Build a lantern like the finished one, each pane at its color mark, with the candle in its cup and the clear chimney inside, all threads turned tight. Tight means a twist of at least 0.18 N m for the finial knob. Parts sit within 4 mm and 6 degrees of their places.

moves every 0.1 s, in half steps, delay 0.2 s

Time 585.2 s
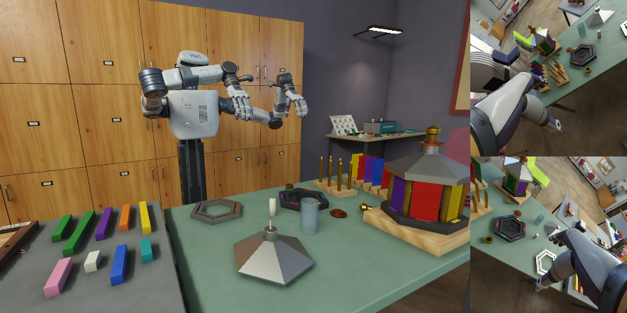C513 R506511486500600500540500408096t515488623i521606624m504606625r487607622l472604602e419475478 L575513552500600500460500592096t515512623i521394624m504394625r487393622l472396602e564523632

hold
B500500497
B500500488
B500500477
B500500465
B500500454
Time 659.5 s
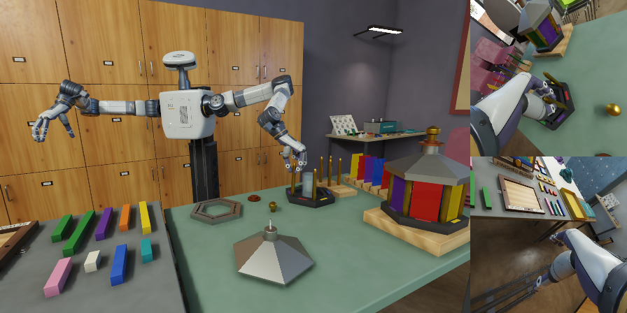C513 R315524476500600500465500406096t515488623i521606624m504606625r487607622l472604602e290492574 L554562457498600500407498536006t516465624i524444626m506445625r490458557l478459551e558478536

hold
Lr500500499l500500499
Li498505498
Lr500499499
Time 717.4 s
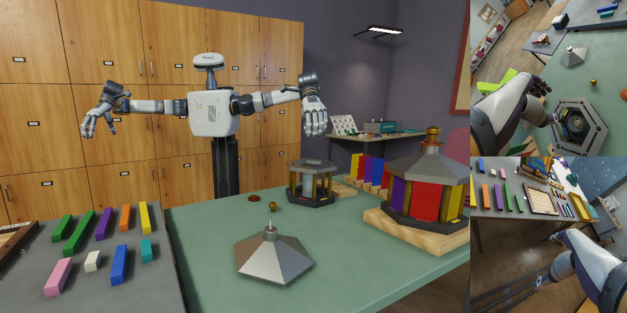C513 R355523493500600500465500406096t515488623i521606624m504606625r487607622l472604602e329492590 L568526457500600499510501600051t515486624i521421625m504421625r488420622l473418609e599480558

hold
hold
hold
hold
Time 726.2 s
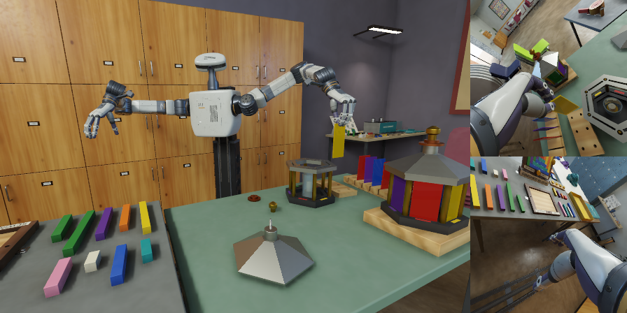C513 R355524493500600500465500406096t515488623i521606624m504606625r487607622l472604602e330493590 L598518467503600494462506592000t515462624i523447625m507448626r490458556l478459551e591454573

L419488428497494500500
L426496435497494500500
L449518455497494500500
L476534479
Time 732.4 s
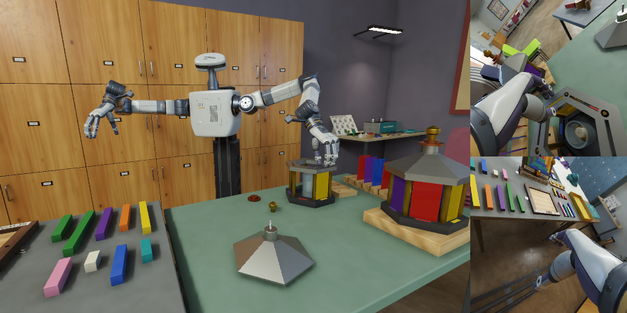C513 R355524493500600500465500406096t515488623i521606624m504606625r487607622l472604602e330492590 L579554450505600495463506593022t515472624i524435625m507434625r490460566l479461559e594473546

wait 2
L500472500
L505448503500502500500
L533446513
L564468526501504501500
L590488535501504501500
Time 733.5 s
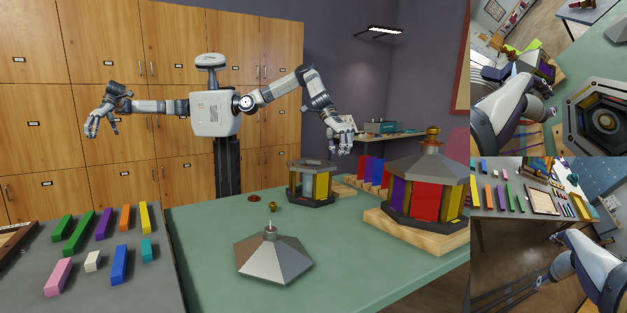C513 R355524493500600500465500406096t515488623i521606624m504606625r487607622l472604602e330492590 L599546458503600496467505594022t515472624i524435625m507434625r490460566l479461559e592461556

L605504540503506500500
L605506540504506502500
L605506540503506503500
L605506540503506503500
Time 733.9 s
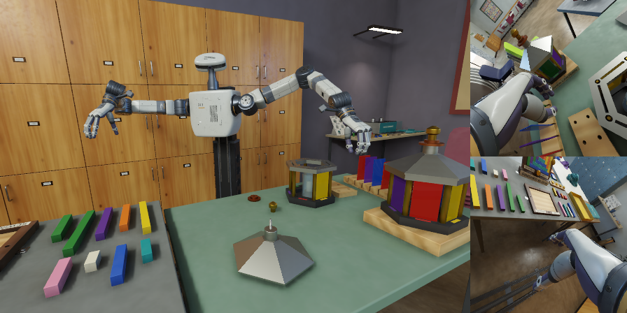C513 R355524493500600500465500406096t515488623i521606624m504606625r487607622l472604602e330492590 L620546466502600497470503595022t515472624i524435625m507434625r490460566l479461559e596466563

L603506540503506500500
L598508538503506500500
L589514533
L560528522
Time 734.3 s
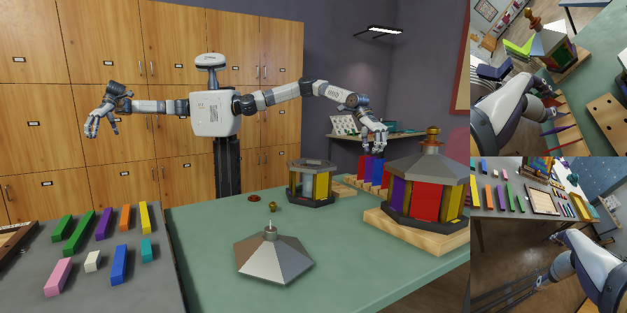C513 R355523493500600500465500406096t515488623i521606624m504606625r487607622l472604602e330492590 L640547473500600499473501596022t515472624i524435625m507434625r490460566l479461559e600477568

L529538512501502499500
L508530503
L500514500
L500502500
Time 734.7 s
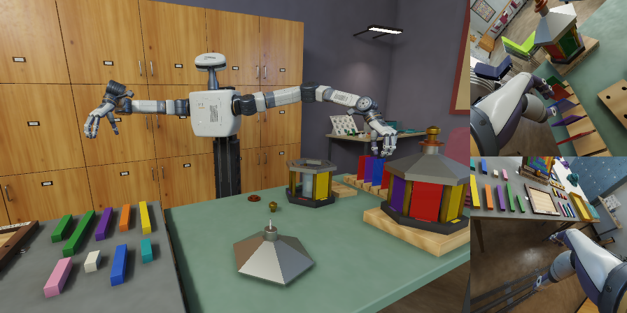C513 R355524493500600500465500406096t515488623i521606624m504606625r487607622l472604602e330492590 L647553476500600500475500597022t515472624i524435625m507434625r490460566l479461559e601483566

hold
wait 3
L500506500t500496500i500505500m499505500
L501512501
L501516501t500496500i500505500m500506500
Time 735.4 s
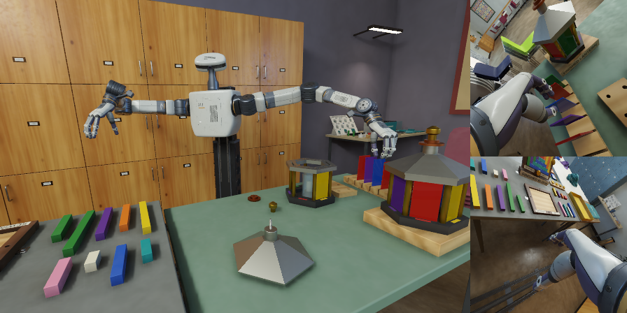C513 R355524493500600500465500406096t515488623i521606624m504606625r487607622l472604602e330492590 L648554476500600500475500597022t515472624i524435625m507435625r490460566l479461559e601483566

L501516501t499496500i500505500m500506500
L500514500t499496500i500505500m500505500
L500512500t500496500i500505500m500506500
Lt500496500i500505500m500506500
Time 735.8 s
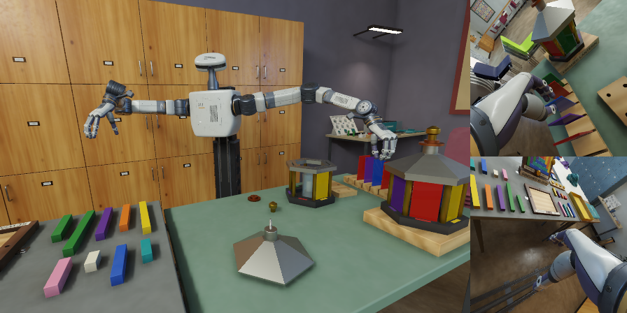C513 R355524493500600500465500406096t515488623i521606624m504606625r487607622l472604602e330492590 L648557477500600500475500597010t515466624i524441625m506442626r490460566l479461559e601484565

Lt500496500i500505500m500505500
Lt500499500i499502500m500501499
Lt501494498i499502499m500503498r500500499
Lt501488496i498504498m499505497r500500497l500500498
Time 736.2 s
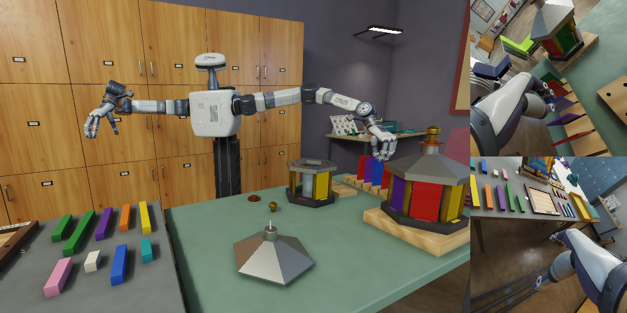C513 R355524493500600500465500406096t515488623i521606624m504606625r487607622l472604602e330492590 L648558477500600500475500597002t515464625i524447626m506447626r490460566l479461559e601485565

Lt502486494i499506497m499507496l501500497
Lt501487495r500500497
L500496500t501487495i499507497m500508496r500500497l501499497
L500468500i498506498
L497436500500498500500r500500497l500500498
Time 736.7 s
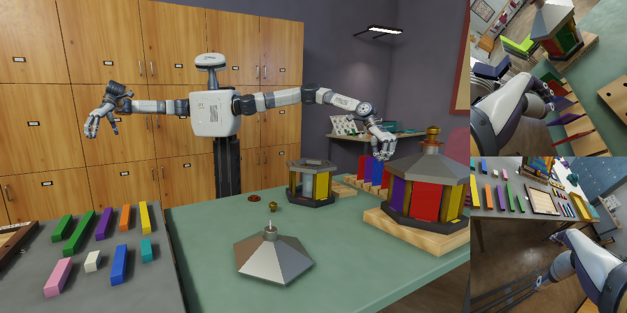C513 R355524493500600500465500406096t515488623i521606624m504606625r487607622l472604602e330492590 L648558477500600500475500597000t515462624i524447625m506447625r490460563l479461556e601485565

L487406498500492500500r500499497l500500498
L473394497501484499500e486432520
L455406492501472499500m499507497r500499497l500499498e476410516
L438426488499462499500e466394504
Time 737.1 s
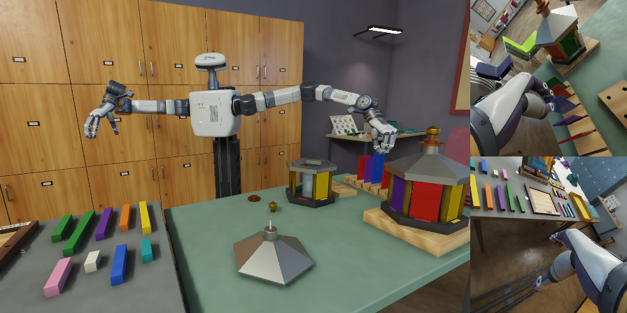C513 R355523493500600500465500406096t515488623i521606624m504606625r487607622l472604602e330492590 L646545476500600500471500596000t515462624i523447625m507448625r490459559l479460553e600477569

L429450483497458500500e455390489
L426464483497458500500r500499499l500499499
L427472485500456500500
L427474485500456500500
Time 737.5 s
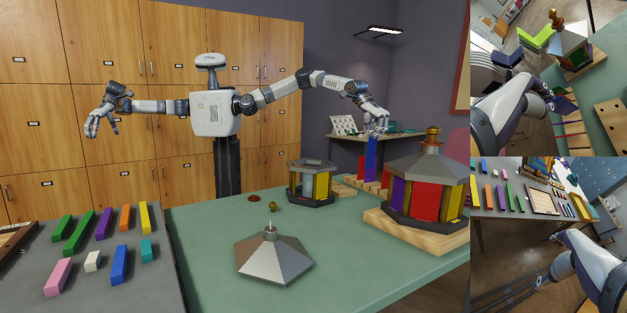C513 R355524493500600500465500406096t515488623i521606624m504606625r487607622l472604602e330492590 L635531474502600500449501586000t515462624i523447625m507448625r490459557l478459552e592456567

L427476485499456501500
L426476483499456501500e426432448
L427476485499456501500e447456462
L430474485500456500500e467476476
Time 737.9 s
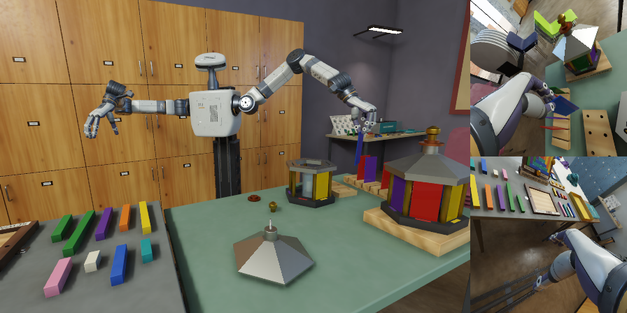C513 R355524493500600500465500406096t515488623i521606624m504606625r487607622l472604602e330492590 L621526471502600500427502568000t515462624i523447625m507448625r490458556l478459551e577439557

L430474485499456499500e484490482
L430474485499456499500e492500483
L430474485497456500500e498508477
L430474485499456501500e502512472
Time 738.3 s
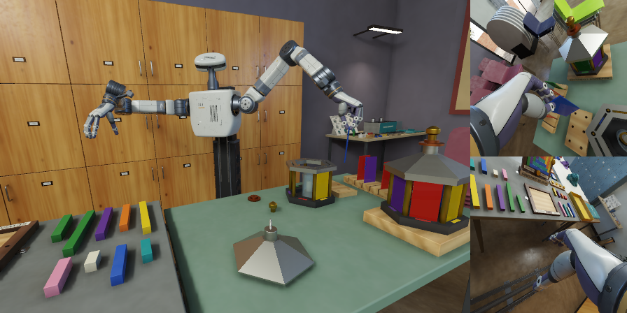C513 R355523493500600500465500406096t515488623i521606624m504606625r487607622l472604602e330492590 L607521468503600500411503545000t515462624i523447625m507448625r490458556l478459551e572436552

L429476486500458500500e503518465
L431484486500460500500e506524459
L454510490500472500500e515532465
L479532495501484501500e516528473
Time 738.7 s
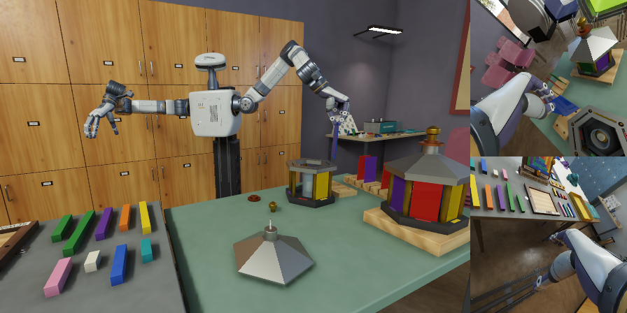C513 R355524493500600500465500406096t515488623i521606624m504606625r487607622l472604602e330492590 L593517465504600499402504517000t515462624i523447625m507448625r490458556l478459551e572439546

L494532500e509518484
L500516500
hold
hold
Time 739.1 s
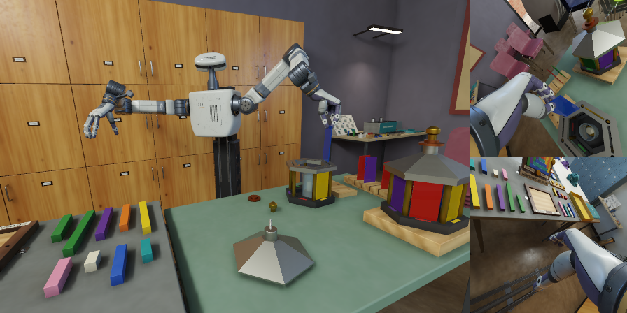C513 R355523492500600500465500406096t515488623i521606624m504606625r487607622l472604602e330492590 L589521464504600500400504507000t515462624i523447625m507448625r490458556l478459551e574442542

hold
hold
hold
L498498486512506495500
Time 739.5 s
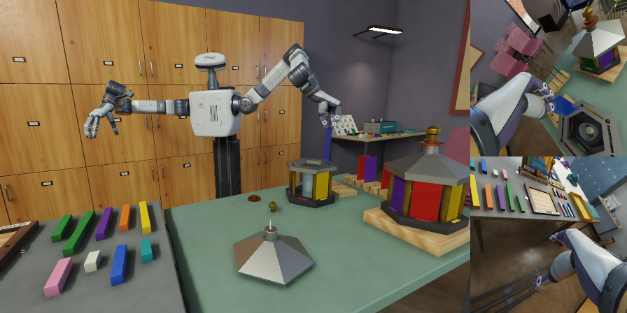C513 R355524493500600500465500406096t515488623i521606624m504606625r487607622l472604602e330492590 L588521464504600500400504507000t515462624i523447625m507448625r490458556l478459551e574442542

L496498474522510488500
L496502477520508490500
L496510487
L499510496
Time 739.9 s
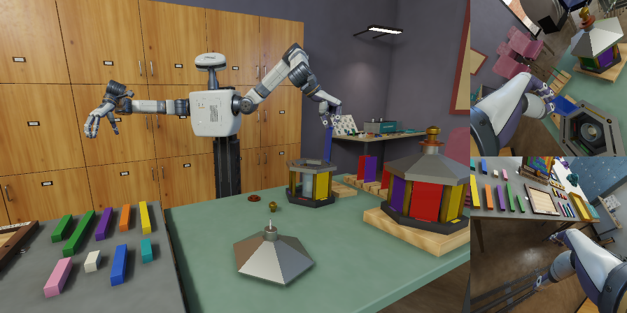C513 R355523493500600500465500406096t515488623i521606624m504606625r487607622l472604602e330492590 L588521461508599509401507512000t515462624i523447625m507448625r490458556l478459551e571443536

L502506496
L500504492t500487496i499506498m499508496r499499499
L498504489
L498506491
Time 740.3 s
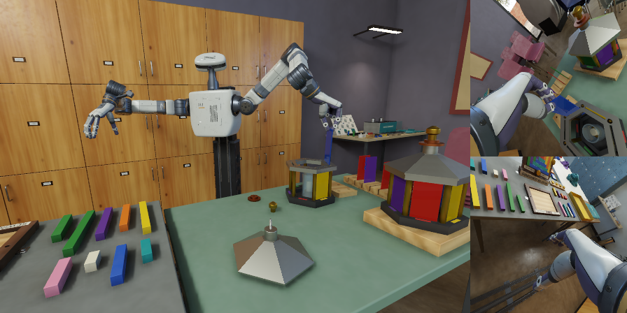C513 R355523493500600500465500406096t515488623i521606624m504606625r487607622l472604602e330492590 L588522460509599511401508512000t515462624i523447625m507448625r490458556l478459551e570444534

L500508500497502500500
L504512523487502501500
L505514541477500502500
L502510536479500503500
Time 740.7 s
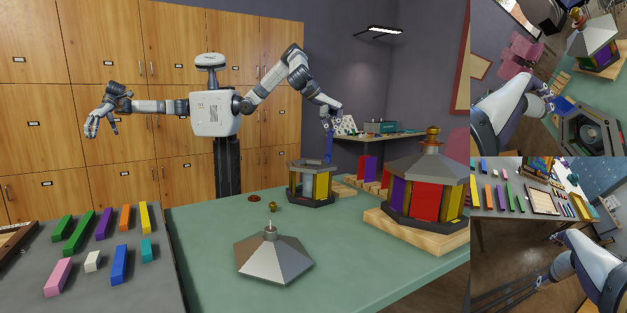C513 R355524492500600500465500406096t515488623i521606624m504606625r487607622l472604602e330492590 L588524459509599510401508513000t515462624i524447626m507448625r489457556l478458551e571444535

hold
L499500501
hold
hold
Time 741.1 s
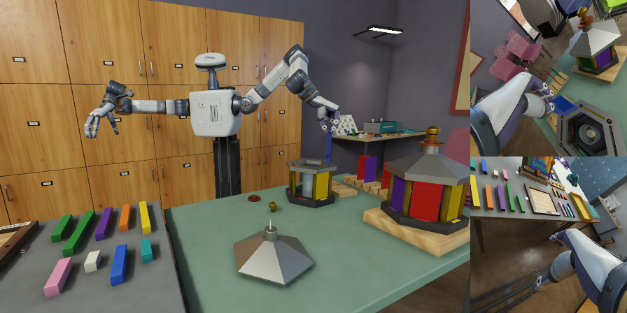C513 R355523493500600500465500406096t515488623i521606624m504606625r487607622l472604602e330492590 L588525464508600498401508512000t515462624i524447626m507448626r489457556l478458551e575443541

L501498501
hold
hold
hold
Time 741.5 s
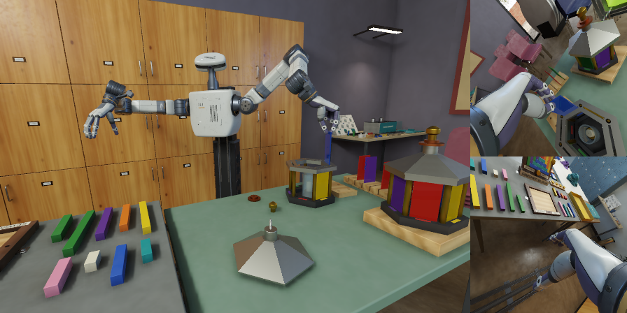C513 R355523493500600500465500406096t515488623i521606624m504606625r487607622l472604602e330492590 L588525464508600499401508512000t515462624i524447626m507448626r489457556l478458551e575443541

L500530500
L501564501
L501596501e508536464
L503608500499500501500e508542458
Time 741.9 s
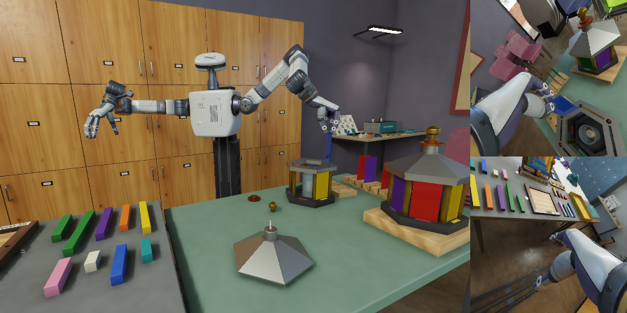C513 R355524493500600500465500406096t515488623i521606624m504606625r487607622l472604602e330492590 L588528464508600499401508512000t515462624i524447626m507448626r489457556l478458551e576445540

L500598500
L500580503497500500500
L500554503
L501534501
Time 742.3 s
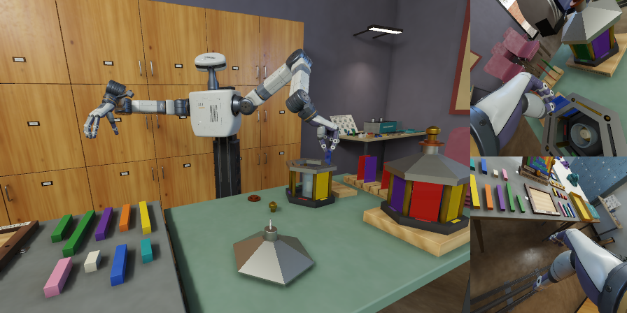C513 R355524492500600500465500406096t515488623i521606624m504606625r487607622l472604602e330492590 L589548464507600498401508512000t515462624i524447626m507448626r489457556l478458551e577453533

L500516500
hold
hold
hold
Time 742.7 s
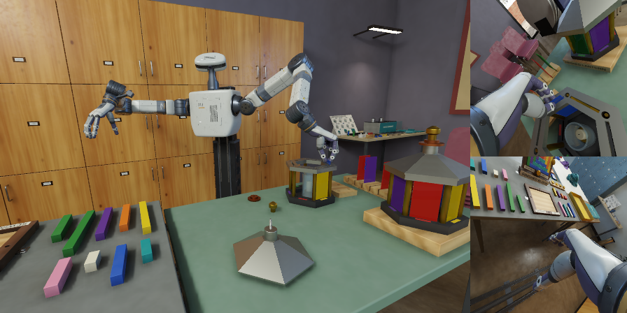C513 R355524493500600500465500406096t515488623i521606624m504606625r487607622l472604602e330492590 L589554464508600498401508512000t515462624i524447626m507448626r489457556l478458551e578456531

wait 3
Lt500494498i500503499m499504498
Lt499500500i500501500m500501500
Lt500502500i500498500m500498500
Lt500504500i500496500m500496500
Lt500511500i500491499m500486500r500501502l500501501
Lt500513500i500489499m500488499r501503503l501503503
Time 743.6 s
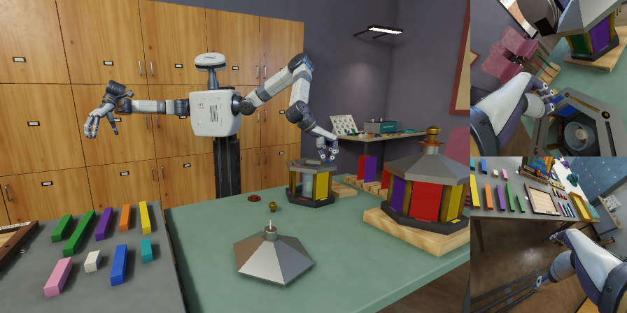C513 R355524493500600500465500406096t515488623i521606624m504606625r487607622l472604602e330492590 L589554464508600498401508512002t515463624i524445626m507446626r489457556l478458551e578456531

Lt500513500i500492500r500502506l501502505
Lt500510500m500498499r500501504l501501503
Lt500507500l500500502
Lr500500502l500500502
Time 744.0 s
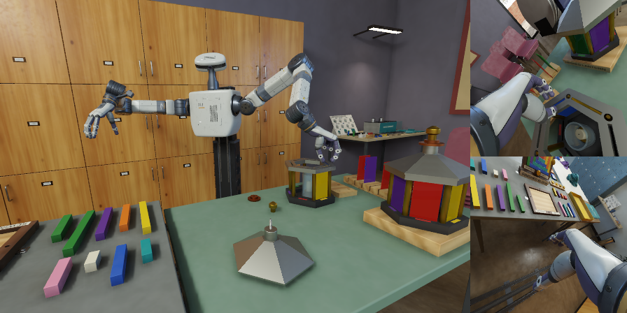C513 R355523493500600500465500406096t515488623i521606624m504606625r487607622l472604602e330492590 L589553464508600497401508512025t515474624i524435625m506434625r490460560l478461555e578456531

Lt499503501
Lt499502501r500500502
L500486500t499500502r500500502l501500502
L503458500500502500500r500500502
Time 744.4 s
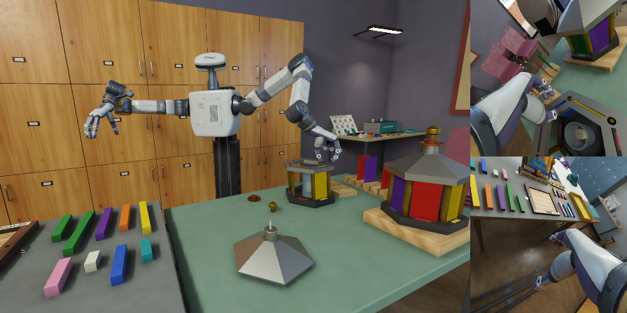C513 R355524493500600500465500406096t515488623i521606624m504606625r487607622l472604602e330492590 L589553464508600497401508512029t515478624i524434626m506434625r490460563l478461557e578456531

L517444507500510500500t500496501r500500502
L538458522503524500500t500494500r500500502l500500501e510464559
L558482534503536500500t500494499e516470569
L569498538501542501500e517476570
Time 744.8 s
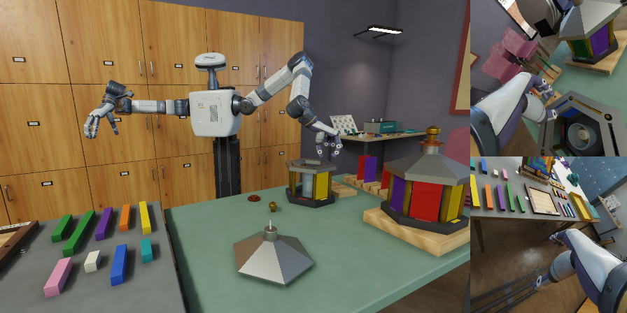C513 R355524492500600500465500406096t515488623i521606624m504606625r487607622l472604602e330492590 L590546465507600497402508516027t515476625i524434626m506434625r490460565l479461559e579451538

L570504539503544503500
L569504538503544503500
L567502539501542501500
L569502538501542501500
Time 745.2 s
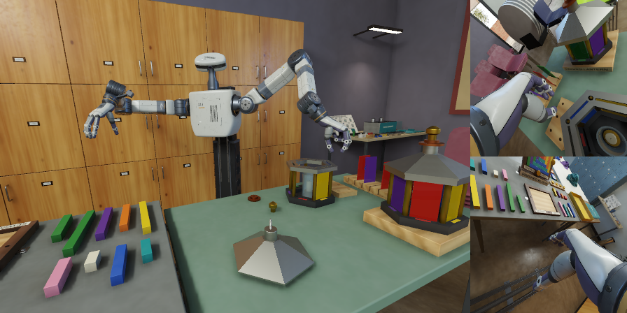C513 R355523493500600500465500406096t515488623i521606624m504606625r487607622l472604602e330492590 L603546473505600498410506543022t515472624i524434626m506434625r490460566l478461559e582447551

L569504538501542501500e498486534
L569506538503544503500
L560504534501540501500
L551500527501532499500e496494501
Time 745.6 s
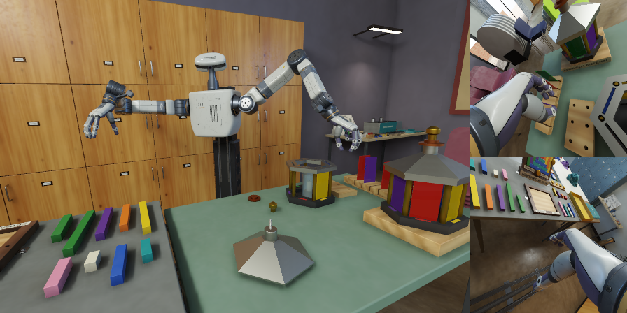C513 R355523493500600500465500406096t515488623i521606624m504606625r487607622l472604602e330492590 L616546480503600498426504567022t515471624i524434626m506434625r490460566l478461559e582444558

L540498521501524499500e518516529
L537500518500522500500e544544568
L539502519501524501500e560570594
L543504524501528501500e561586598
